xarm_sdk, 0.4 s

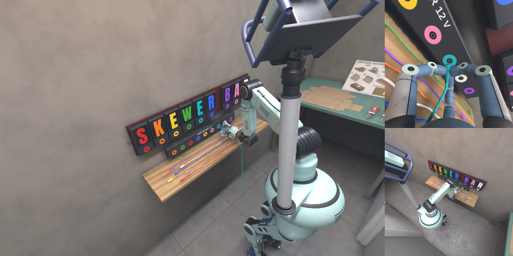R 540 -112 868, 99 0 -11, 5 -87 49, 6, tips 0 -14 132, 8 5 133, -8 6 132. Base. Camera -244 711 1661, 68 -47 -56, -62 -78 -10
arm.set_servo_cartesian([540.5, -112.1, 868.1, 102.7, -59.6, 78.9])
arm.set_gripper_position(37)
arm.move_thumb(0.0, -13.5, 132.4)
arm.move_index(8.1, 5.3, 132.6)
arm.move_middle(-8.1, 6.0, 132.3)
base.move(0.0, 0.0, 0.0)

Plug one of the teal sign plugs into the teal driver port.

arm.set_servo_cartesian([551.2, -113.9, 867.1, 98.8, -59.5, 80.2])
arm.set_gripper_position(138)
arm.move_thumb(0.0, 11.2, 110.0)
arm.move_index(-20.9, -11.8, 96.1)
arm.move_middle(20.9, -12.1, 95.9)
base.move(-0.1, -0.2, 0.0)
